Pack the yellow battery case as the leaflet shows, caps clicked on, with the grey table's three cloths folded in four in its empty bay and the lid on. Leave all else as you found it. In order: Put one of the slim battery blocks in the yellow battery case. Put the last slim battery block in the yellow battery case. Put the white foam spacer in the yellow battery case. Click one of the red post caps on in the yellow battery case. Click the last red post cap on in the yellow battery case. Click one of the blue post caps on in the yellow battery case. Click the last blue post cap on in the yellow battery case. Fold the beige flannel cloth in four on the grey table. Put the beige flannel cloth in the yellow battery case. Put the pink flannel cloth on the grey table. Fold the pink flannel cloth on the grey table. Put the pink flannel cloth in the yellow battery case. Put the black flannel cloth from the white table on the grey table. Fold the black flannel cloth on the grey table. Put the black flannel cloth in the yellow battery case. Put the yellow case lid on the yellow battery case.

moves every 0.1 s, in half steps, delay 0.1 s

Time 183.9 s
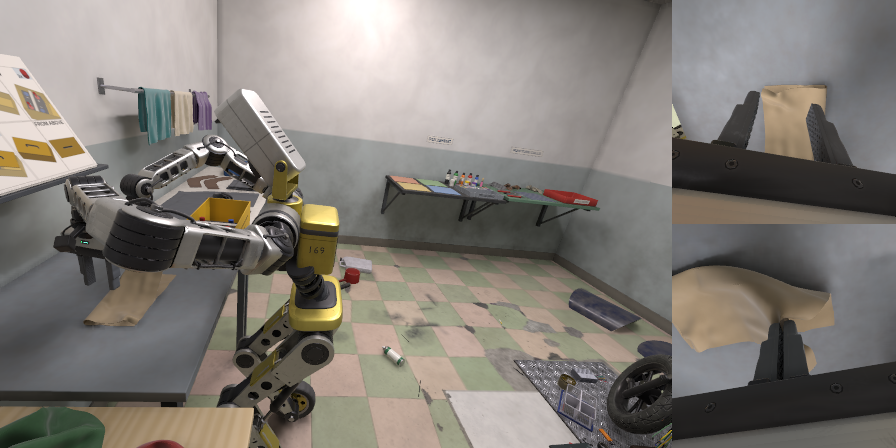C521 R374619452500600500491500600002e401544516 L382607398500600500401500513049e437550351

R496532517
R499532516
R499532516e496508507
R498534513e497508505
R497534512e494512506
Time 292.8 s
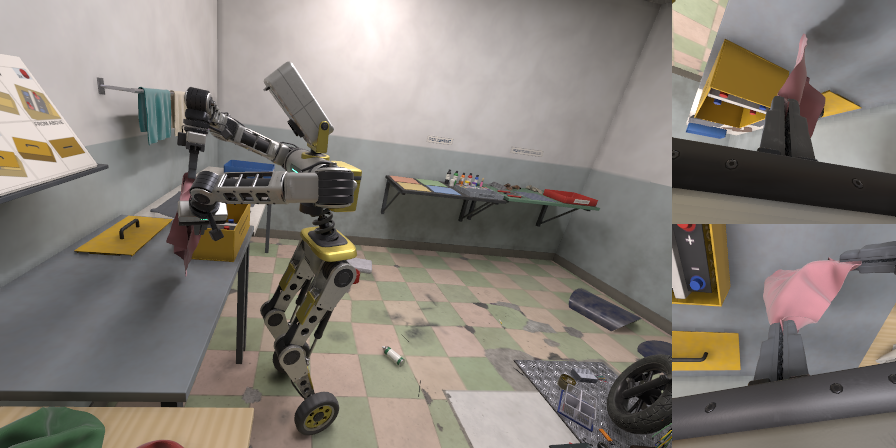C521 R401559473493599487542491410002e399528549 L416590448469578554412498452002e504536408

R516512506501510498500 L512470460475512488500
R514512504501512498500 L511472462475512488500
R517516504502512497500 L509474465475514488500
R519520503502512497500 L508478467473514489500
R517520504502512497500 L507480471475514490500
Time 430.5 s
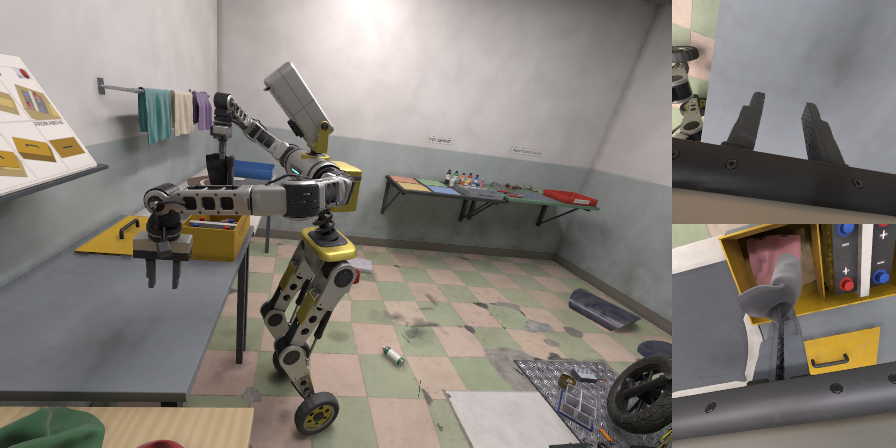C521 R393560565498600499509500400003e408536629 L411609407493600500403493477039e487546410

R500510522501500498500
R498508518
R498506513501500498500
R500502507
R499502504
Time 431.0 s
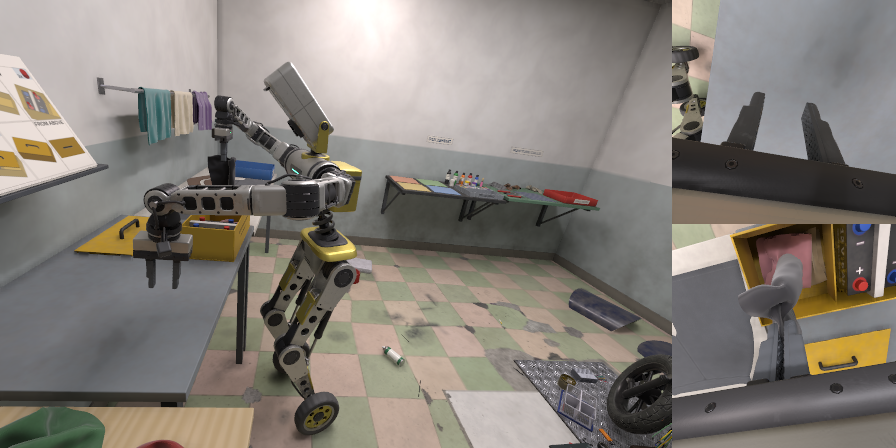C521 R392563571500600500509500400003e411539633 L411609407493600500403493477039e487546410

hold
hold
hold
hold
hold
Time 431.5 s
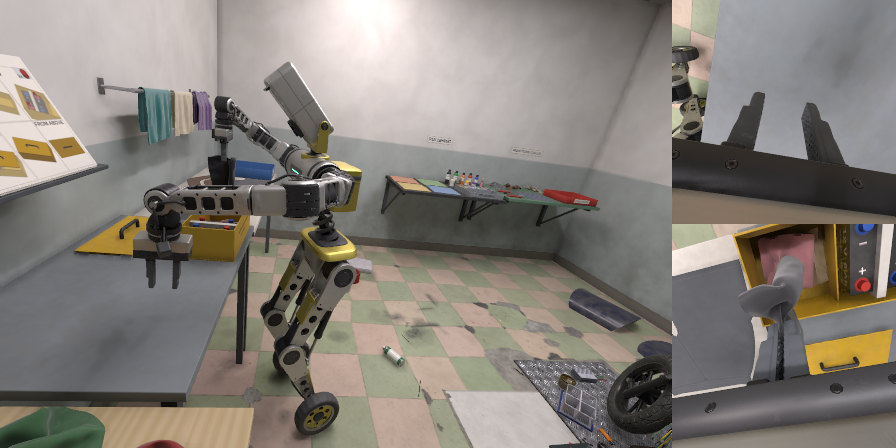C521 R392563571500600500510500400003e411539633 L411609407493600500403493477039e487546410

hold
hold
hold
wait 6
R499500502
R499502504
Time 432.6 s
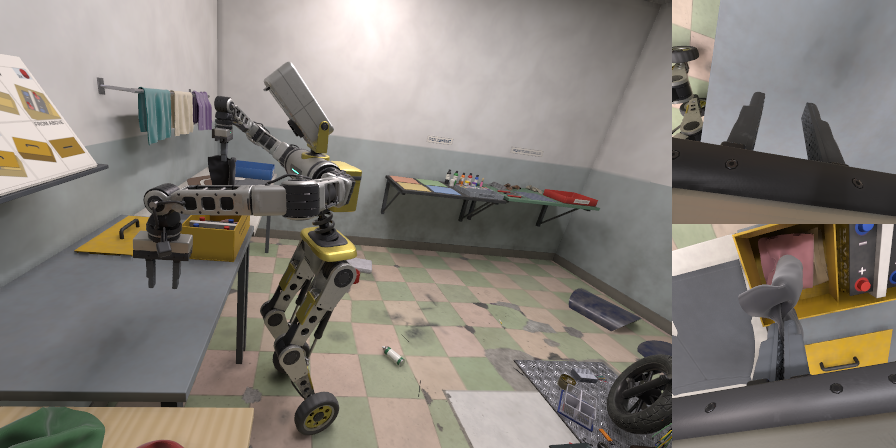C521 R392563571500600500510500400003e411539633 L411609407493600500403493477039e487546410

R500504507
R499508509
R497510512
R496512517
R497516522
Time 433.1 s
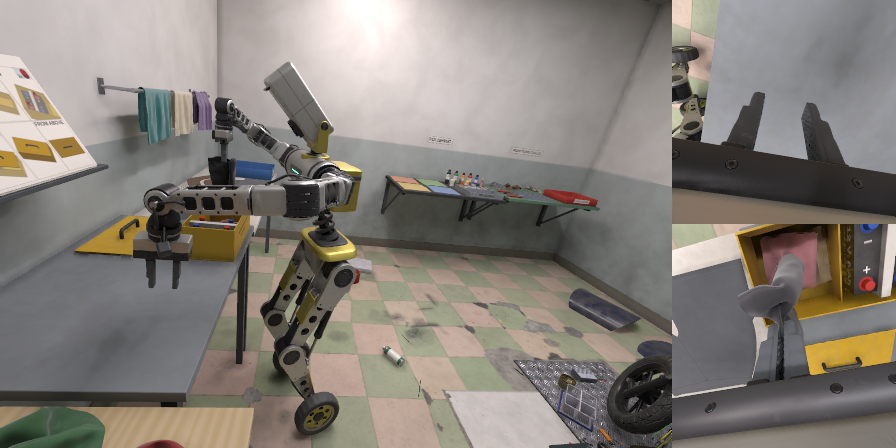C521 R392565573500600500509500400003e412541635 L411609407493600500403493477039e487546410

R496518524
R495518525
R494518527
R495520528
R495520528
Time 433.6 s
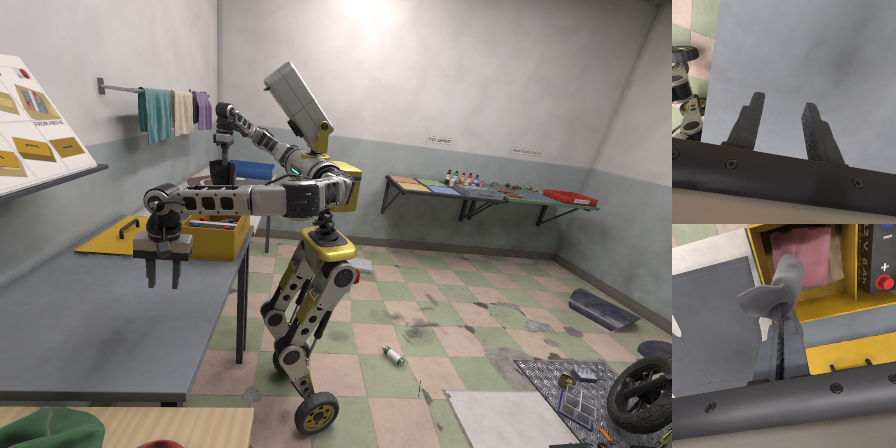C521 R391569580500600500509500400003e417545640 L411609407493600500403493477039e487546410

R495520525
R495522521
R497526515
R499530509
R499532504
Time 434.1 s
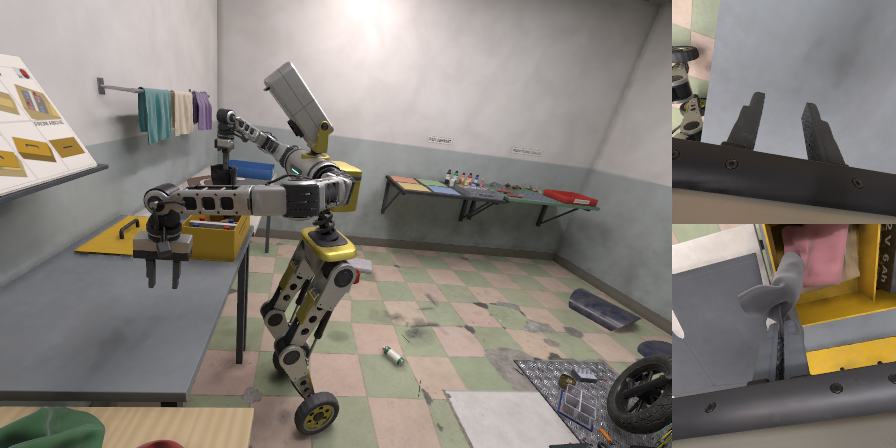C521 R389576586500600500510500400003e422550644 L411609407493600500403493477039e487546410

R500532500
R501526491
R502518482
R502512475
R502506468
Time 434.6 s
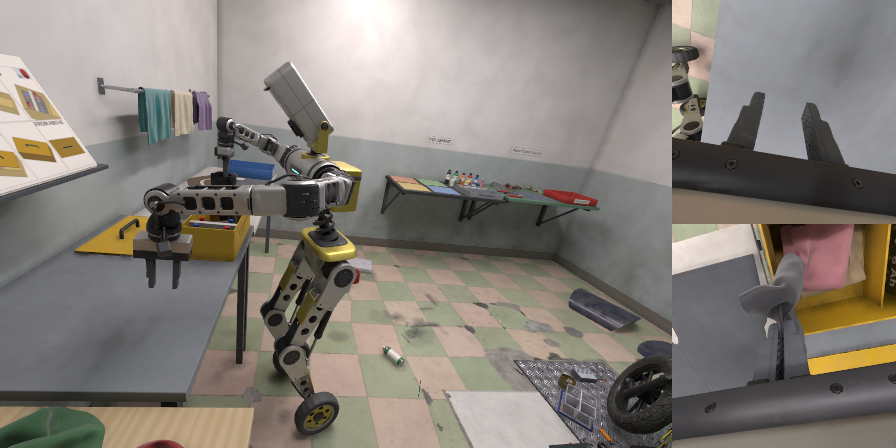C521 R390583585500600500510500400003e423551644 L411609407493600500403493477039e487546410

R502504465
R503504466
R503504466
R503504466e481480482
R505508467e481482482
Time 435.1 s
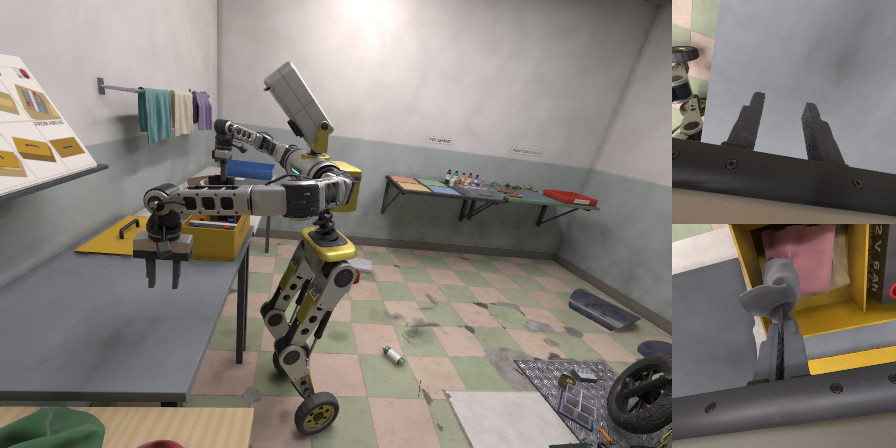C521 R390585576500600500510500400003e417549640 L411609407493600500403493477039e487546410

R504510469
R505518472
R503522473
R503522473
R502522475
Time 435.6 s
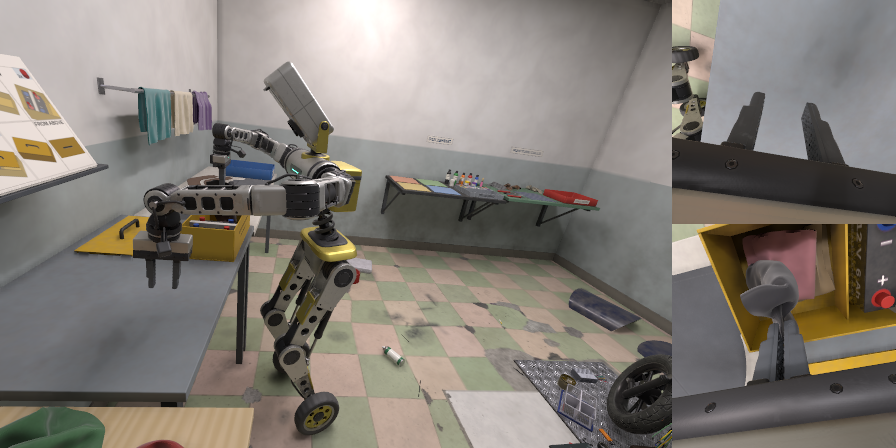C521 R391589567500600500510500400003e412546635 L411609407493600500403493477039e486546410

R503522473
R505524475
R504526476
R503524478
R503524478
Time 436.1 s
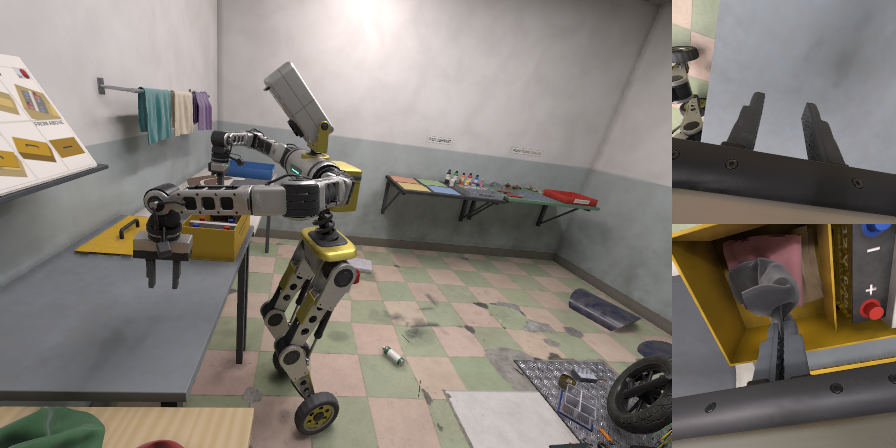C521 R392595561500600500509500400003e407545631 L411609407493600500403493477039e486546410

R503526478
R503526481
R502524482
R502520482
R501516484
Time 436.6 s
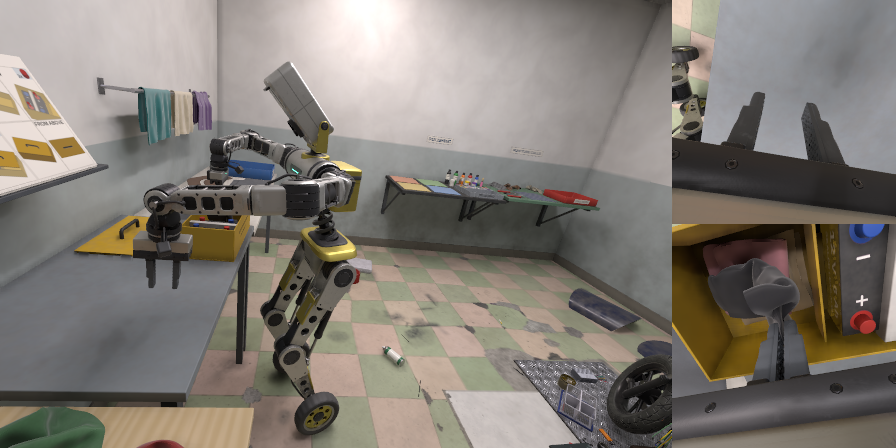C521 R393603554500600500510500400003e403546626 L411609407493600500403493477039e486546410

R502512489
R503510492
R502508494e496496492
R499504497e498496496
R498500499e500496500
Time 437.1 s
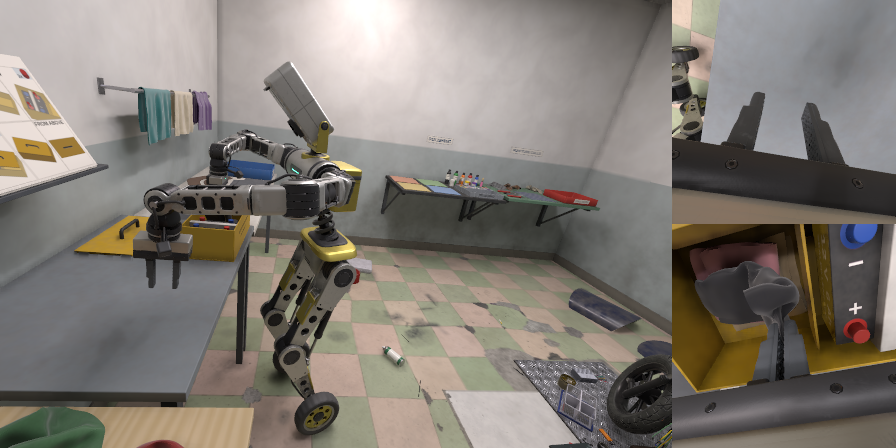C521 R394606551500600500510500400003e401546623 L411609407493600500403493477039e486545410

hold
hold
hold
hold
R499498502503500499500
R499494504507502500500
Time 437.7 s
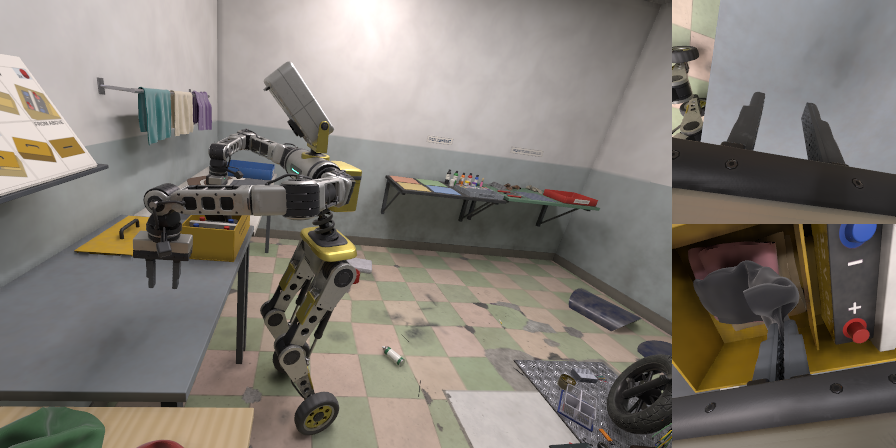C521 R394606551500600500510500400003e401546623 L411609407493600500403493477039e486546410

R500490507509500501500
R499486509512500501500
R499484512516500501500
R499480512519500503500
R498478513522500503500
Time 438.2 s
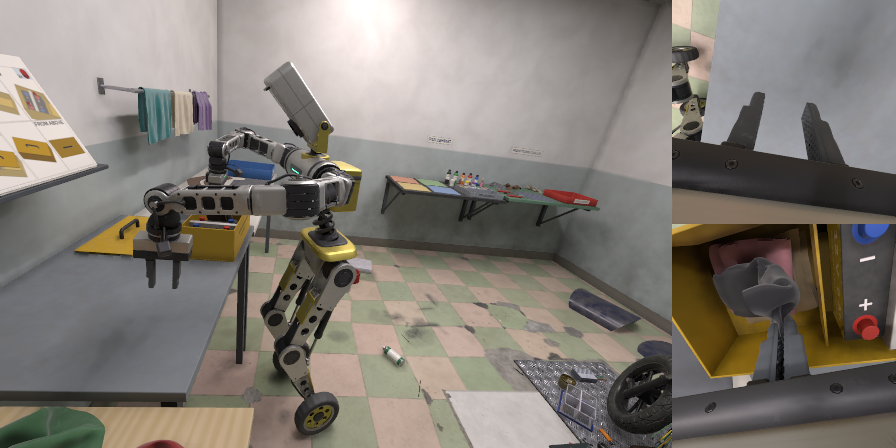C521 R393603554499599512509512401003e399543620 L411609407493600500403493477039e486546410

R499474516523500501500
R499472519526500501500
R498470521528500502500
R497470519527500503500e494468469
R498470518527500503500e498456467
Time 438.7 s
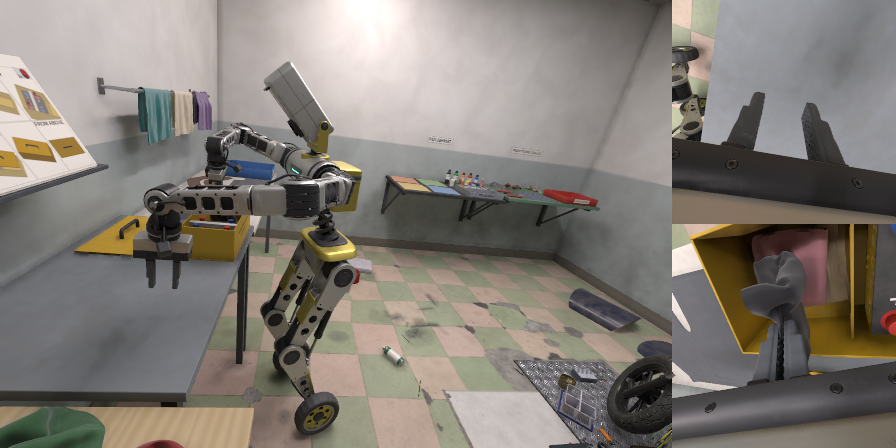C521 R393595559497594535509535407003e396538612 L411609407493600500403493477039e486546410

R499470519529500503500e498456463
R499474519529500503500e502454465
R498476518527500503500e505456465
R498474518527500503500e505460467
R499476519528500502500e506462466
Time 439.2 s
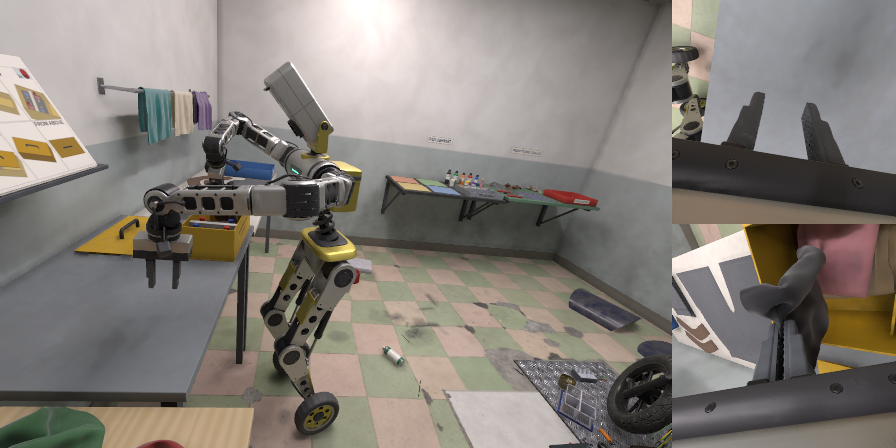C521 R392587564494581558507558419003e396526603 L411609407493600500403493477039e486546410

R498478518528500502500e508462462
R498476518528500502500e511462462
R498476518527500503500e513464463
R498476518527500503500e513466463
R499474516528500502500e512472465
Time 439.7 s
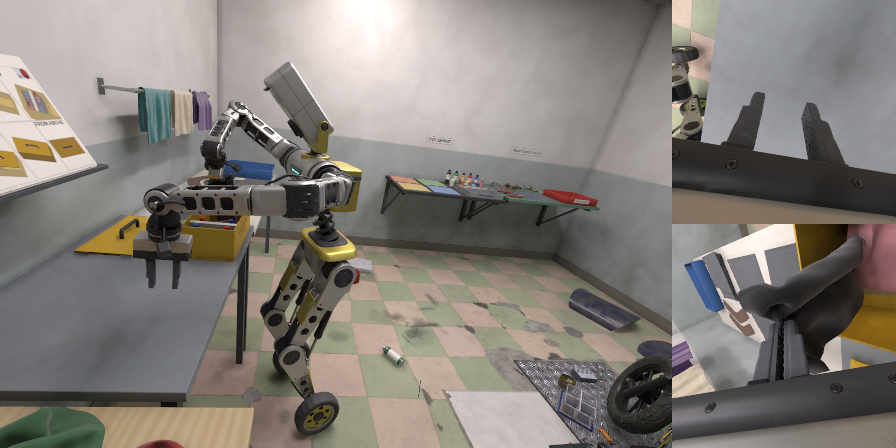C521 R392582568493565575506576435003e399516593 L411609407493600500403493477039e486546410

R499476516527500503500e513474463
R499478516525500502500e516472462
R500478514523500501500e517474463
R499482512518500502500e517478468
R499486509515500503500e513482473
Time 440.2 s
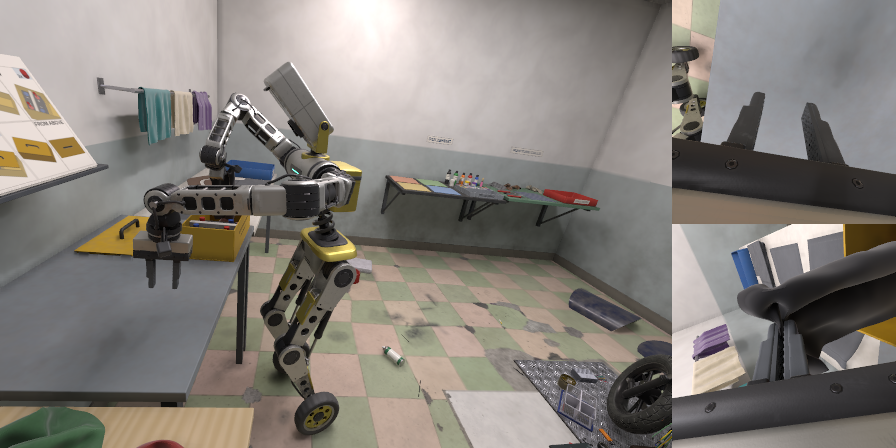C521 R392575573492543590504590457003e403508583 L411609407493600500403493477039e486546410

R500488507513500502500e510488478
R499490504512500501500e508492481
R499494502507500500500e505494489
R499496502e503496495
R499498502502500501500
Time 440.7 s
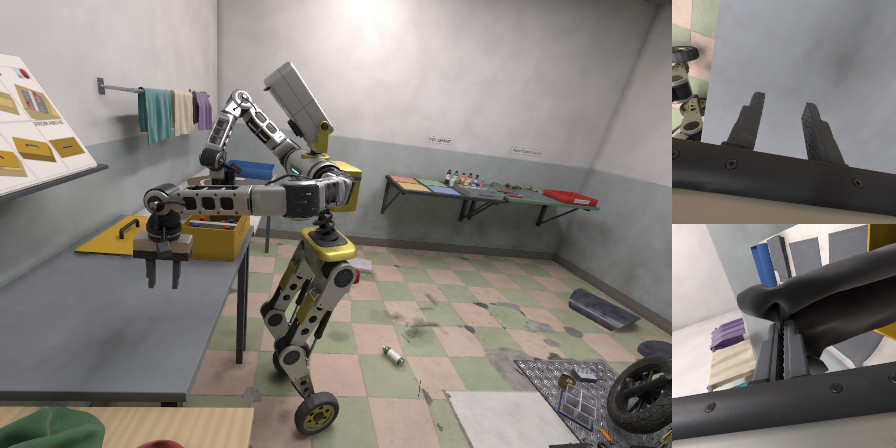C521 R392572575492535593503594465003e405505577 L411609407493600500403493477039e487546410

hold
hold
hold
hold
hold
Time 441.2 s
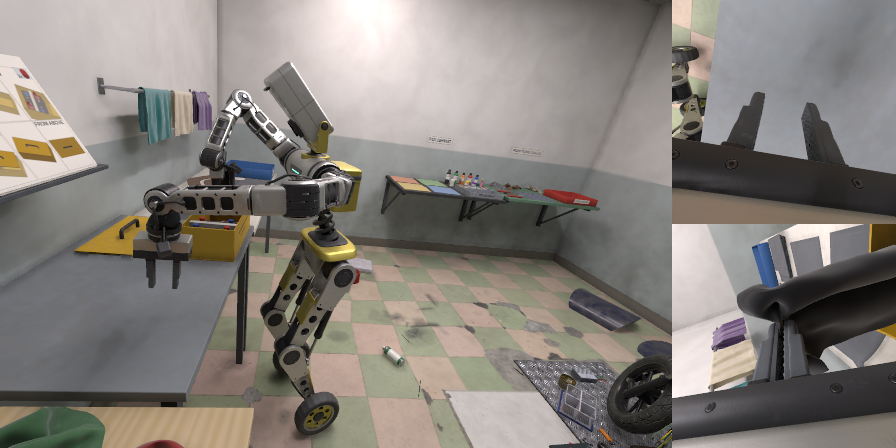C521 R391572575491534594502594466003e406505577 L411609407493600500403493477039e487546410

hold
hold
hold
hold
hold
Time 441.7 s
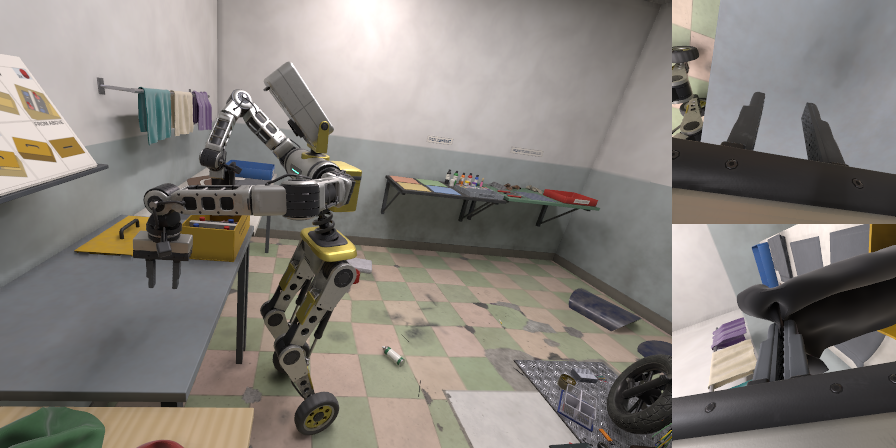C521 R391572575491534594503594466003e406505577 L411609407493600500403493477039e487546410

hold
hold
hold
hold
hold
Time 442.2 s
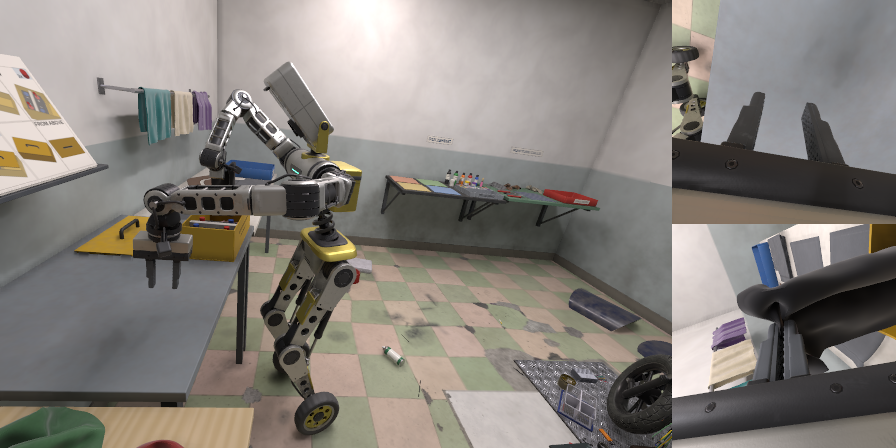C521 R391572575491534594503594466003e406505577 L411609407493600500403493477039e487546410

hold
hold
hold
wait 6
R500500500498500499500
R500500500495500497500
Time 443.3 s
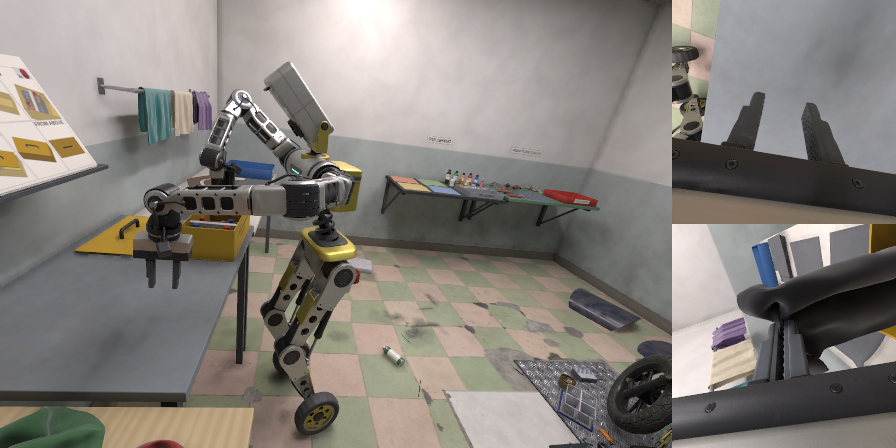C521 R391572575491534594503594466003e406505577 L411609407493600500403493477039e487546410

R499502502493502496500
R498502503491502496500
R497500501487502494500
R497500501484504492500
R496502502483504493500
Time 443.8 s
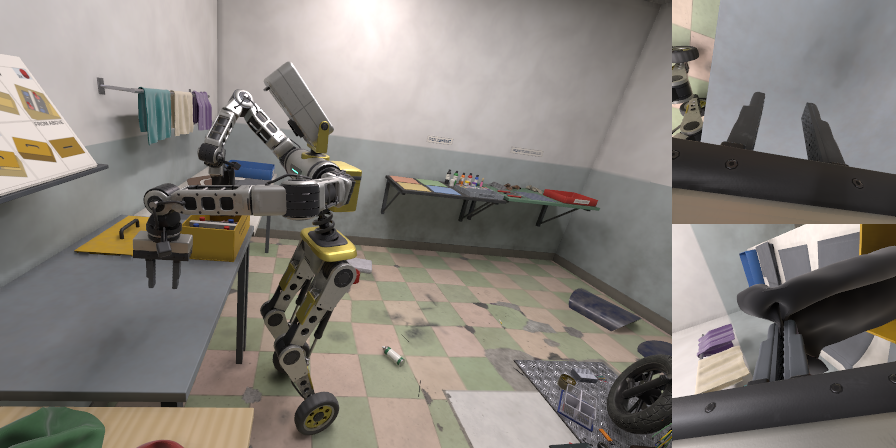C521 R391572575495543590507590457003e406505581 L411609407493600500403493477039e487546410

R496502502481504492500
R498502503479504488500
R498502503476504489500
R497502501476506489500
R496502499478506490500
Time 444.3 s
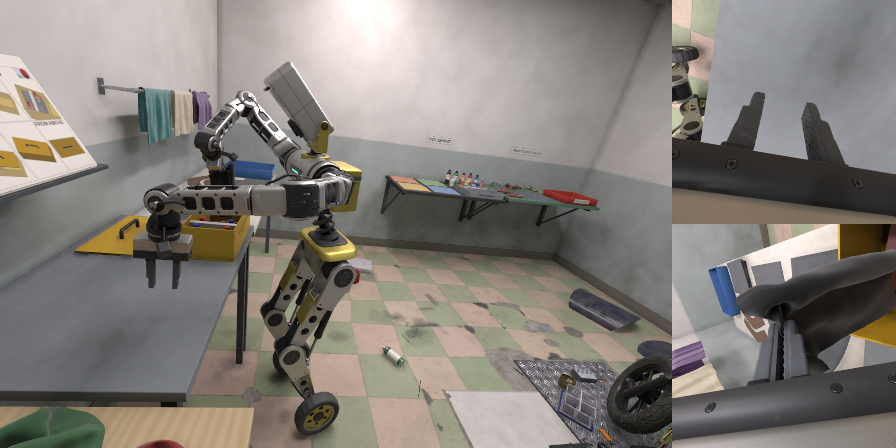C521 R390573576504561579512578439003e406505592 L411609407493600500403493477039e487546410

R496500499478504490500
R497500501478504490500
R497502501476506489500
R497500501476506489500
R497500501478504490500
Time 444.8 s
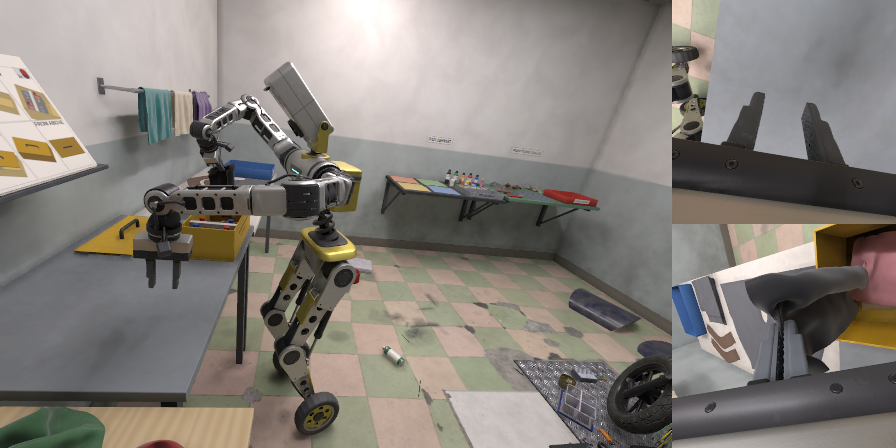C521 R389573576514576564516562423003e407508603 L411609407493600500403493477039e487546410

R497500501478504490500
R496500499478506490500
R496500499476506489500
R497498501476504489500
R497498501478504490500
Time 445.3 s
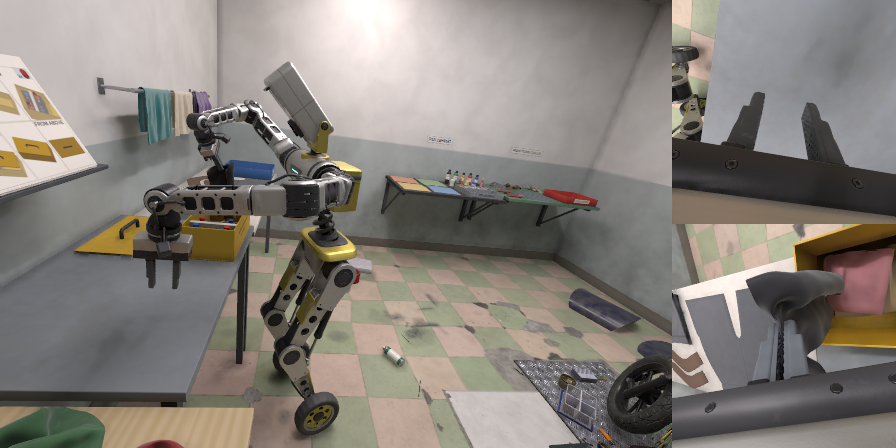C521 R388573576525586544517541411003e408513613 L411609407493600500403493477039e487546410

R496498499479506488500e498530528
R496498499481504489500
R497500501481504492500
R498498499483504493500
R498498499487502494500
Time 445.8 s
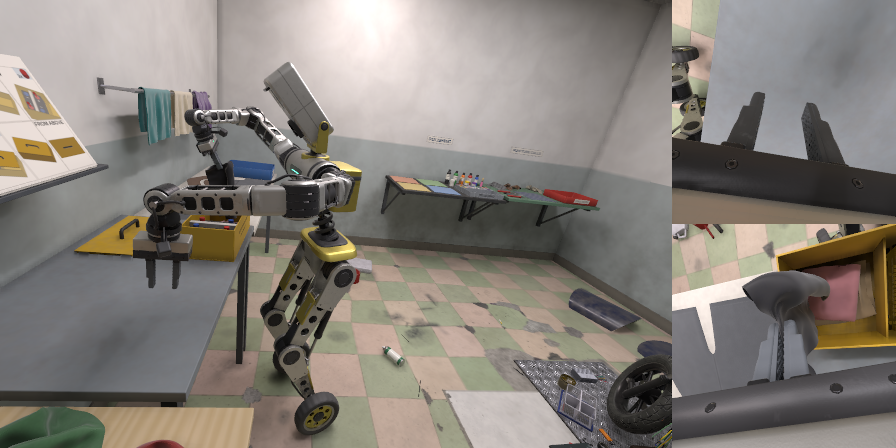C521 R387572576535590526516522404003e409520620 L411609407493600500403493477039e487546410

R498498499489502495500
R498498499491502496500
R500500500495502497500
hold
R500500500498500499500
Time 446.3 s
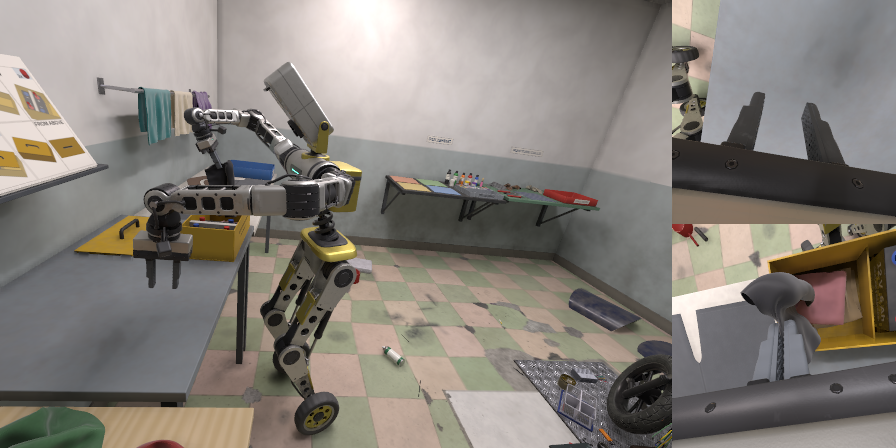C521 R387572576539590518515513402003e409522623 L411609407493600500403493477039e487546410

hold
hold
hold
hold
hold
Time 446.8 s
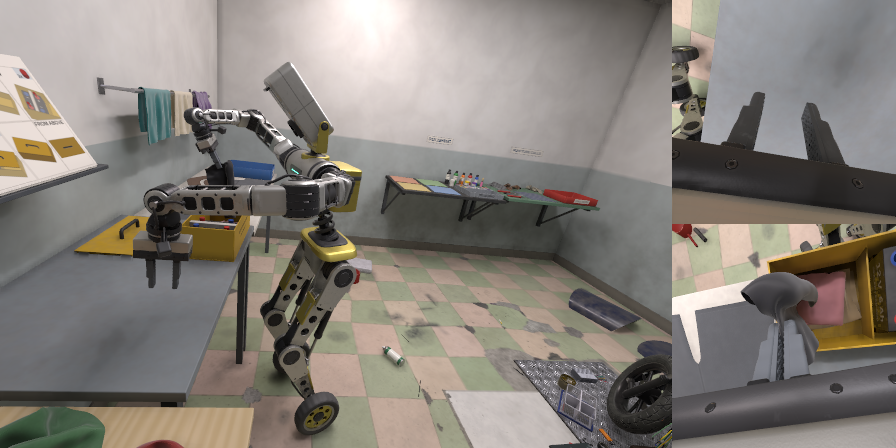C521 R387572576539590518515513402003e409522623 L411609407493600500403493477039e487546410

hold
hold
hold
hold
hold
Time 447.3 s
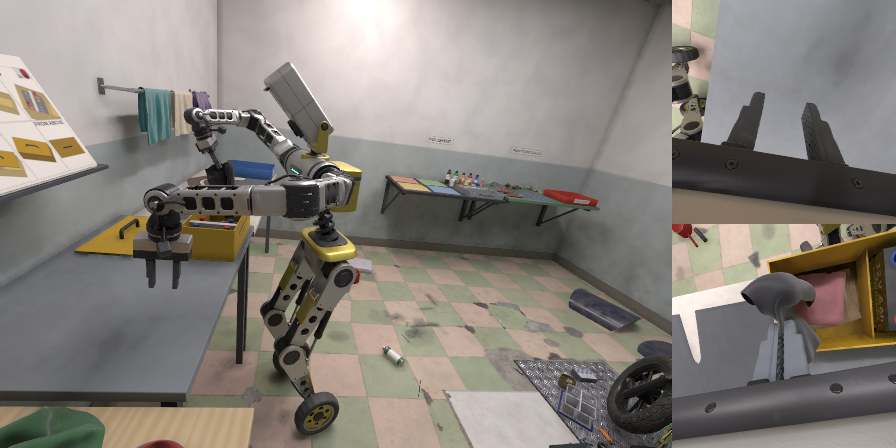C521 R387572576539590518515513402003e409522623 L411609407493600500403493477039e487546410

hold
hold
hold
hold
hold
hold
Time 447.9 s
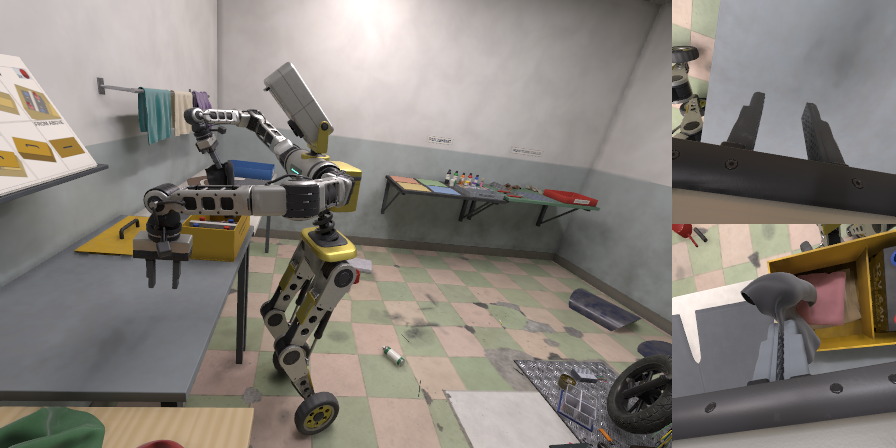C521 R387572576539590518515513402003e409522623 L411609407493600500403493477039e487546410

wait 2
R502500501
R503502502499500502500
R506502506496502502500
R507502507496502502500
R511504509496502502500
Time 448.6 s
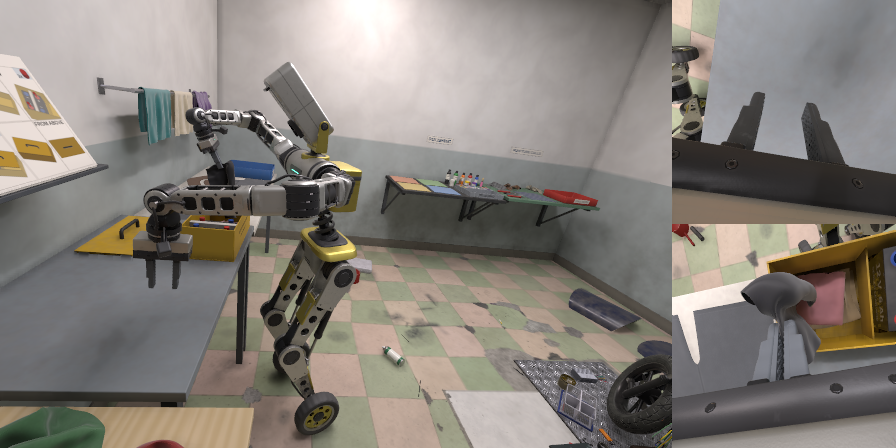C521 R388572577538591516514511402003e410523625 L411609407493600500403493477039e487546410

R514506514493502503500e512526529
R518508517492502504500e514538536
R519508518492502504500e515540534
R519508518492504504500e518540534
R519508518492504504500e518546534
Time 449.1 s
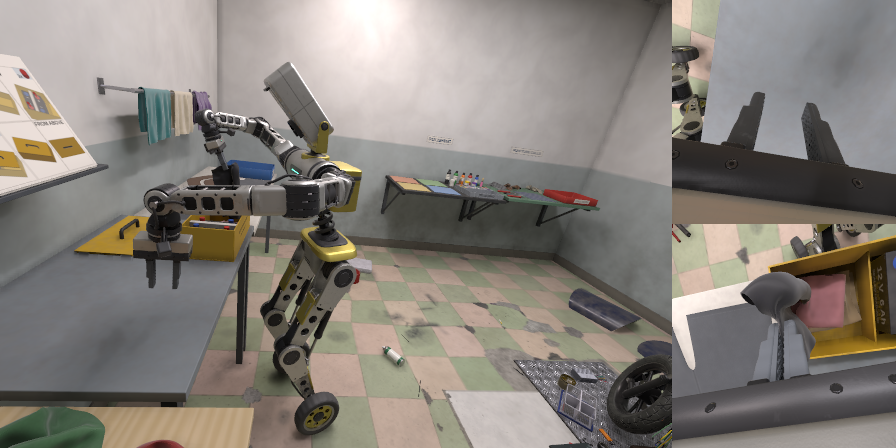C521 R392574581535593510512506401003e414531633 L411609407493600500403493477039e487546410

R518510519492502504500
R515512517492502504500
R512516511
R506524506497500501500
R501528503
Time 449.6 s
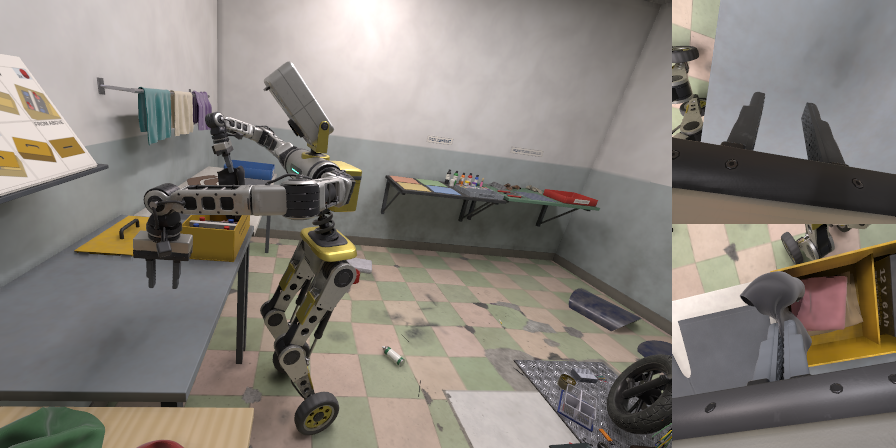C521 R396578585531595504510501400003e419542641 L411609407493600500403493477039e486546410

R497528501
R489524495
R482520491
R479516488
R477514487499502502500
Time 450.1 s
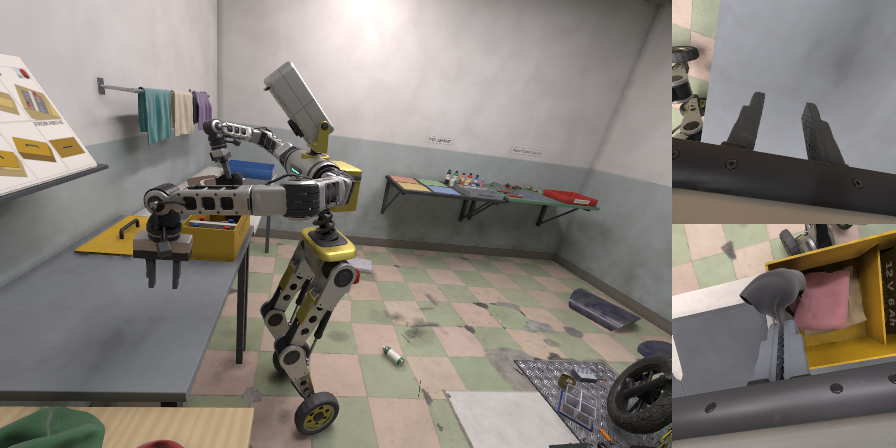C521 R394585584532595503510500400003e418543640 L411609407493600500403493477039e487546410

R476510486
R474508485
R472504484
R472502484
R474502485
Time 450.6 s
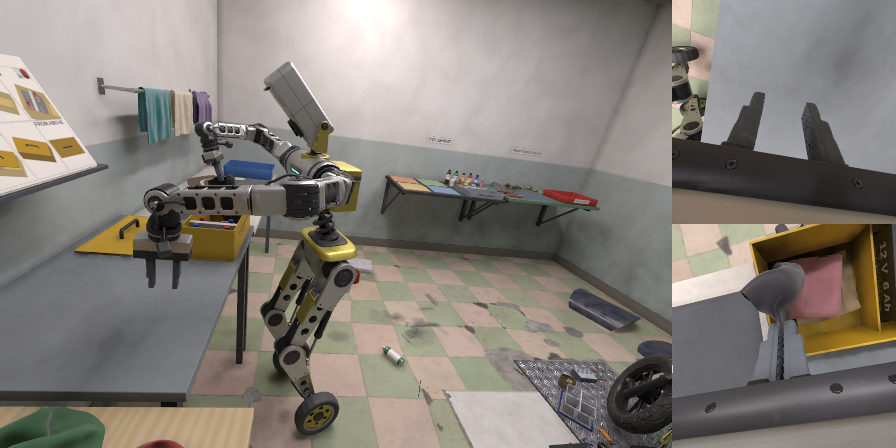C521 R386587580531595503509500400003e414539636 L411609407493600500403493477039e486546410

R474502485
R474502485
R474502485
R476502486
R480502487
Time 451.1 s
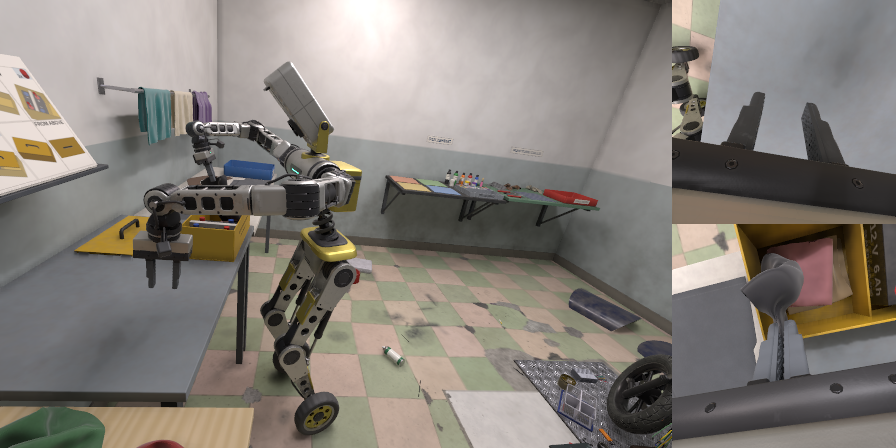C521 R379587576531595503509500400003e409535630 L411609407493600500403493477039e486546410

R485502490
R487500494
R491500496
hold
R498500499
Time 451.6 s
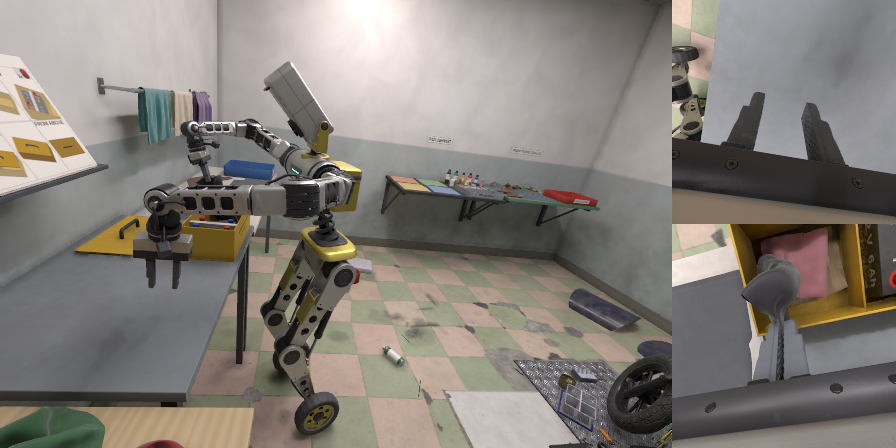C521 R376588574531595503509500400003e406534626 L411609407493600500403493477039e486546410

hold
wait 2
R502498501501500503500
R504494505500500507500
R504492508499500509500
R506490509499500512500
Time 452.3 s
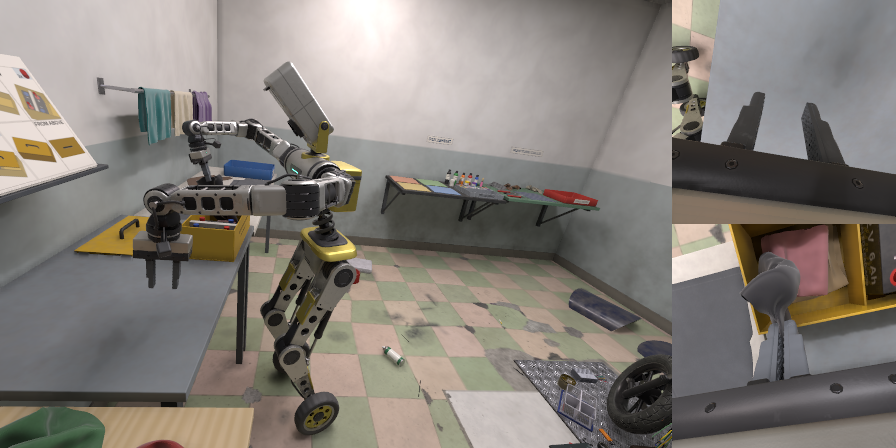C521 R376587574527596503509500400003e407534627 L411609407493600500403493477039e486546410

R508486510500500514500
R508482513500500517500
R510482517500500517500
R511478519500498522500
R512476522500500524500
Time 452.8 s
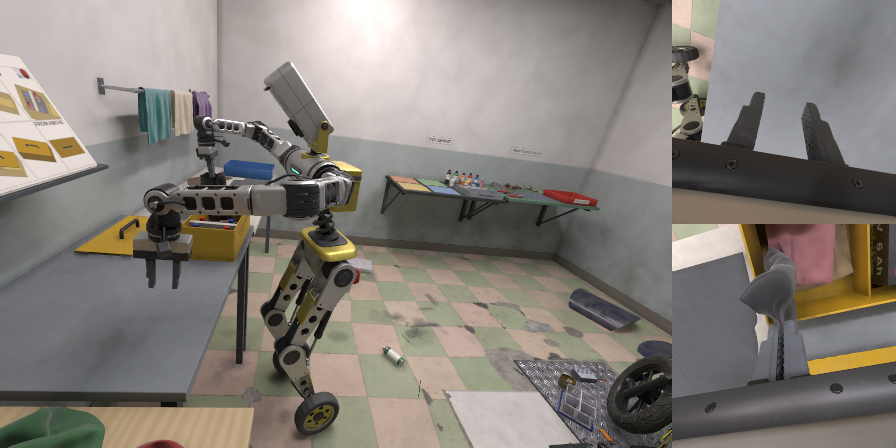C521 R378583578512599503509502400003e413536634 L411609407493600500403493477039e486546410

R512474525500500524500
R512476529500500524500
R509478533502500523500
R510482536504500519500
R508484539505500518500
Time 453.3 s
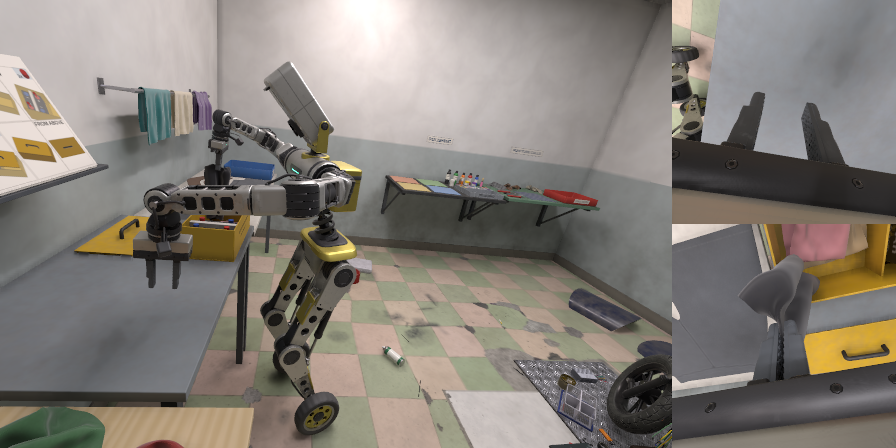C521 R381576586488599504509505400003e421544642 L411609407493600500403493477039e486546410

R505486539504500515500
R503488536504500512500
R503490528505500511500
R502490526503500509500
R504490529503500509500
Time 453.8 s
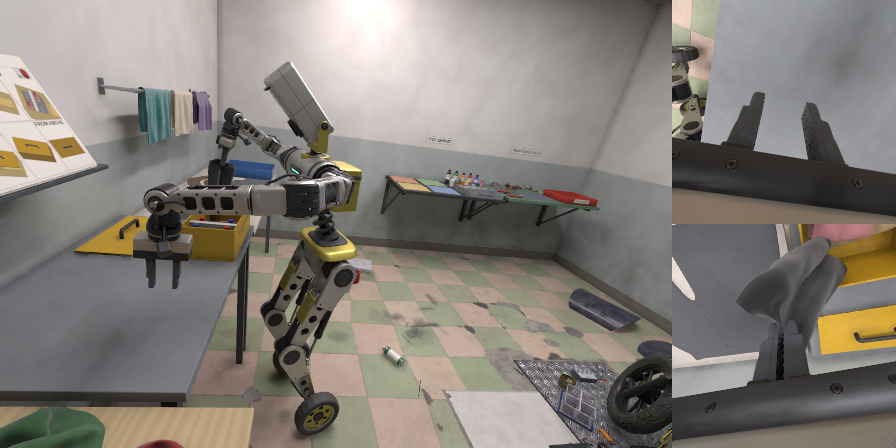C521 R383573595476597507508509401003e427553646 L411609407493600500403493477039e486546410

R504488537505500513500
R505486539505500513500e541500518 Le499500502
R503482543505500513500e541502518
R503480545504500515500e540508515
R503482543505502513500e536514515
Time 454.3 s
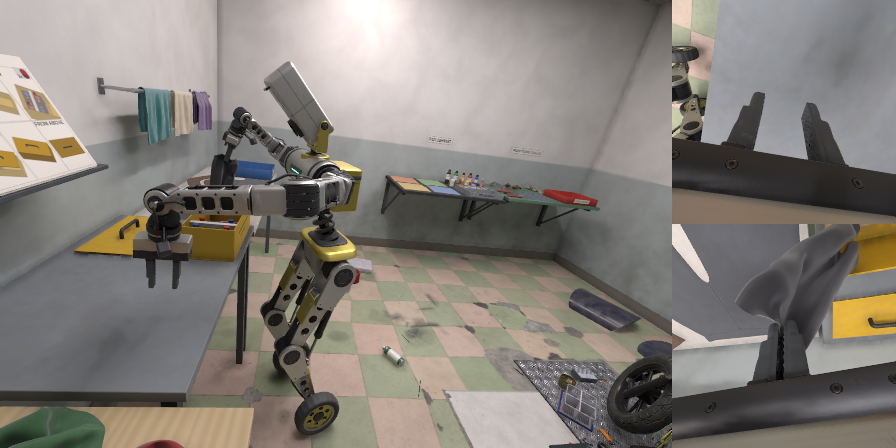C521 R384568606464593511507515401003e435557650 L411609407493600500403493477039e486545410

R502482540504502512500e534510511
R502482540502500511500e537510510
R502484540503500509500e537506510
R502486537503500509500e538502508
R501494527503500507500e534496506
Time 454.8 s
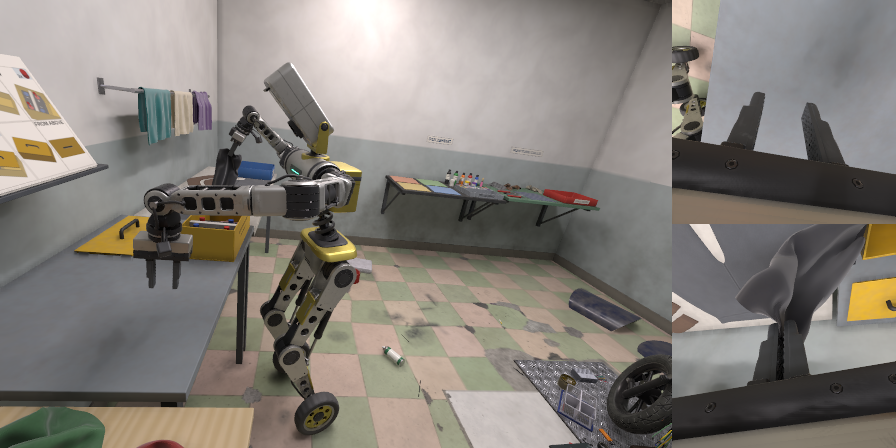C521 R384564617454588514505519402003e445559653 L411609407493600500403493477039e487546410

R503504517e528496505
R505514503499500497500e518494502
R505526489498500492500e511488502
R506532480496500488500e506480502
R507536478495500487500e504482501
